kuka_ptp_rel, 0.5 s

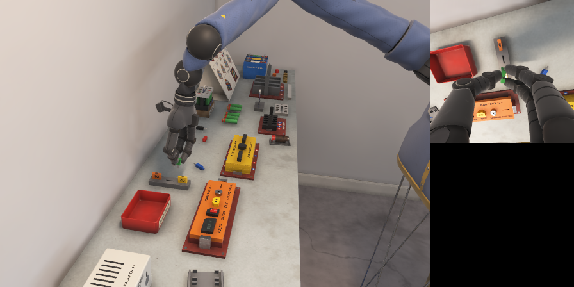R joints 116 15 -121 88 -62 19 -85, 879 -4 106, 13 4 -99, -36 -93 -8, 2, tips 0 -11 175, 15 14 177, -15 13 177. Torso joints 618. Base. Camera 711 946 670, 5 -88 -47, -100 -8 4

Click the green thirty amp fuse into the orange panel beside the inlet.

PTP_REL {A1 -2.50, A2 4.88, A3 9.85, A4 12.99, A5 -5.69, A6 -10.47, A7 50.82}
GRIP(0.0)
SET_torso({t1 0.8})
SET_base({forward 0.0, left 0.0, turn_left 0.05})
